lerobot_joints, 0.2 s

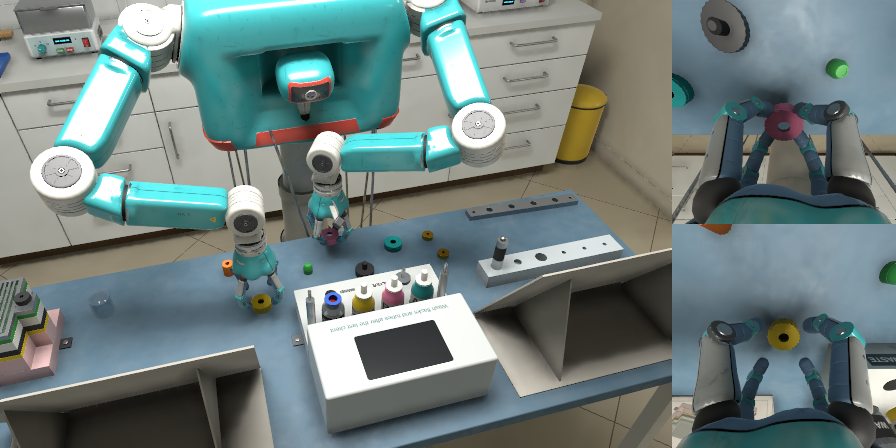R joints 54 42 -83 113 59 -77 40, 328 -157 42, -1 1 -100, 71 70 0, 58, tips 0 -36 123, 36 0 123, 0 36 123, -36 0 123. L joints 65 15 -96 115 -123 81 73, 209 17 52, 0 0 -100, 71 -71 0, 33, tips 0 23 121, 23 0 121, 0 -23 121, -23 0 121. Torso joints 590. Base. Camera 1069 -171 838, -74 18 -65, 25 97 -2
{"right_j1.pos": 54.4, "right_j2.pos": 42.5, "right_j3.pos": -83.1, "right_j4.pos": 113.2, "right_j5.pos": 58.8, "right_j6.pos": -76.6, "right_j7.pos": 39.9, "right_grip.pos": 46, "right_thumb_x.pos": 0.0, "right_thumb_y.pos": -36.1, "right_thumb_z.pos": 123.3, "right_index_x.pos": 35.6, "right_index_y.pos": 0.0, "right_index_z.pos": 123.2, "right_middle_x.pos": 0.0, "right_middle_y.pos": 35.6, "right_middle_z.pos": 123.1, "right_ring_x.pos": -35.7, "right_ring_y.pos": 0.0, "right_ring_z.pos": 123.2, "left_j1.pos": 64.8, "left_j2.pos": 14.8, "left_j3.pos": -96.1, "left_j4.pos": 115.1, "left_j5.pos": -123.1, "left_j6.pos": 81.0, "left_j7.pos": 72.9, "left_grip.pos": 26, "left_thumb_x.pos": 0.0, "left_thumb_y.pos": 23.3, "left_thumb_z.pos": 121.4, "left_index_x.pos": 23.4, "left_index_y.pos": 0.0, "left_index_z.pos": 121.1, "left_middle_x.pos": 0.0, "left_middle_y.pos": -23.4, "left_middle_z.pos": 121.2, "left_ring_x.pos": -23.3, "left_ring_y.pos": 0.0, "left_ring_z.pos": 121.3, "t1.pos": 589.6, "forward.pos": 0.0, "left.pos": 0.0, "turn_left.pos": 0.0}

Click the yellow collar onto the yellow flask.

{"right_j1.pos": 54.4, "right_j2.pos": 42.4, "right_j3.pos": -83.1, "right_j4.pos": 113.2, "right_j5.pos": 58.8, "right_j6.pos": -76.6, "right_j7.pos": 39.9, "right_grip.pos": 46, "right_thumb_x.pos": 0.0, "right_thumb_y.pos": -35.9, "right_thumb_z.pos": 123.3, "right_index_x.pos": 35.9, "right_index_y.pos": 0.0, "right_index_z.pos": 123.3, "right_middle_x.pos": 0.0, "right_middle_y.pos": 35.9, "right_middle_z.pos": 123.1, "right_ring_x.pos": -36.0, "right_ring_y.pos": 0.0, "right_ring_z.pos": 123.3, "left_j1.pos": 68.6, "left_j2.pos": 19.8, "left_j3.pos": -91.6, "left_j4.pos": 115.9, "left_j5.pos": -117.1, "left_j6.pos": 81.0, "left_j7.pos": 67.6, "left_grip.pos": 15, "left_thumb_x.pos": 0.0, "left_thumb_y.pos": 1.8, "left_thumb_z.pos": 109.8, "left_index_x.pos": -7.1, "left_index_y.pos": 0.0, "left_index_z.pos": 103.1, "left_middle_x.pos": 0.0, "left_middle_y.pos": 6.6, "left_middle_z.pos": 103.7, "left_ring_x.pos": 7.2, "left_ring_y.pos": 0.0, "left_ring_z.pos": 103.8, "t1.pos": 589.6, "forward.pos": 0.1, "left.pos": 0.0, "turn_left.pos": 0.0}
